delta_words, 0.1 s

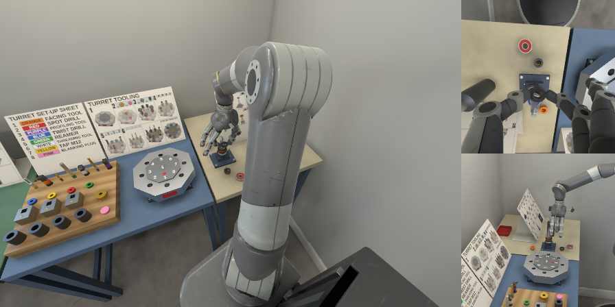R -28 564 606, -4 100 -1, -92 -4 -39, 28, tips 0 -27 175, 30 98 175, 0 24 178, -30 94 176. Base. Head -37 46. Camera 1585, 0 72 69, 100 0 0

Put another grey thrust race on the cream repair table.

R right 9 down 40 near 29 ccw 4 close 15t500508497i500499500m500487495r500500500
